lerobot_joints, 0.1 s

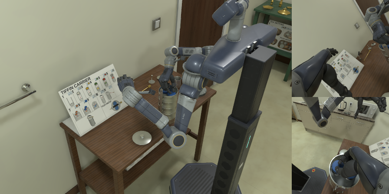R joints 19 56 -75 93 92 -76 -14, 310 80 237, -45 2 -89, 3 100 0, 2, tips 18 34 124, 16 58 124, 6 44 74, -10 40 65, -21 39 59. L joints 95 37 -39 110 94 -95 -43, 375 364 356, 41 -29 -87, -71 50 -50, 96, tips 15 28 114, 21 -121 115, 4 -122 116, -13 -122 112, -28 -118 91. Torso joints 664. Base. Camera -492 1180 1255, 53 -58 -62, -74 -67 0
{"right_j1.pos": 18.8, "right_j2.pos": 56.2, "right_j3.pos": -75.5, "right_j4.pos": 93.0, "right_j5.pos": 91.7, "right_j6.pos": -76.3, "right_j7.pos": -14.0, "right_grip.pos": 2, "right_thumb_x.pos": 17.6, "right_thumb_y.pos": 34.2, "right_thumb_z.pos": 123.8, "right_index_x.pos": 16.0, "right_index_y.pos": 58.1, "right_index_z.pos": 124.1, "right_middle_x.pos": 6.2, "right_middle_y.pos": 43.7, "right_middle_z.pos": 73.7, "right_ring_x.pos": -9.7, "right_ring_y.pos": 40.0, "right_ring_z.pos": 65.4, "right_little_x.pos": -21.4, "right_little_y.pos": 39.2, "right_little_z.pos": 58.7, "left_j1.pos": 95.3, "left_j2.pos": 37.0, "left_j3.pos": -39.3, "left_j4.pos": 109.7, "left_j5.pos": 94.5, "left_j6.pos": -94.7, "left_j7.pos": -42.7, "left_grip.pos": 100, "left_thumb_x.pos": 15.3, "left_thumb_y.pos": 27.7, "left_thumb_z.pos": 114.2, "left_index_x.pos": 21.2, "left_index_y.pos": -121.3, "left_index_z.pos": 114.9, "left_middle_x.pos": 4.2, "left_middle_y.pos": -121.7, "left_middle_z.pos": 116.0, "left_ring_x.pos": -12.6, "left_ring_y.pos": -122.1, "left_ring_z.pos": 112.3, "left_little_x.pos": -28.5, "left_little_y.pos": -118.2, "left_little_z.pos": 91.3, "t1.pos": 663.8, "forward.pos": 0.0, "left.pos": 0.0, "turn_left.pos": 0.0}

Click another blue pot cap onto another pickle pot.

{"right_j1.pos": 18.9, "right_j2.pos": 56.2, "right_j3.pos": -75.1, "right_j4.pos": 93.6, "right_j5.pos": 91.8, "right_j6.pos": -76.4, "right_j7.pos": -13.4, "right_grip.pos": 20, "right_thumb_x.pos": 14.9, "right_thumb_y.pos": 20.1, "right_thumb_z.pos": 124.4, "right_index_x.pos": 14.9, "right_index_y.pos": 73.2, "right_index_z.pos": 125.3, "right_middle_x.pos": 6.2, "right_middle_y.pos": 43.6, "right_middle_z.pos": 73.5, "right_ring_x.pos": -9.8, "right_ring_y.pos": 40.0, "right_ring_z.pos": 65.3, "right_little_x.pos": -21.4, "right_little_y.pos": 39.2, "right_little_z.pos": 59.8, "left_j1.pos": 95.5, "left_j2.pos": 37.0, "left_j3.pos": -39.2, "left_j4.pos": 109.8, "left_j5.pos": 94.6, "left_j6.pos": -94.9, "left_j7.pos": -42.7, "left_grip.pos": 100, "left_thumb_x.pos": 15.2, "left_thumb_y.pos": 27.7, "left_thumb_z.pos": 114.2, "left_index_x.pos": 21.2, "left_index_y.pos": -121.2, "left_index_z.pos": 115.0, "left_middle_x.pos": 4.2, "left_middle_y.pos": -121.7, "left_middle_z.pos": 115.9, "left_ring_x.pos": -12.6, "left_ring_y.pos": -122.3, "left_ring_z.pos": 112.2, "left_little_x.pos": -27.9, "left_little_y.pos": -118.5, "left_little_z.pos": 91.2, "t1.pos": 664.0, "forward.pos": 0.1, "left.pos": 0.0, "turn_left.pos": 0.0}
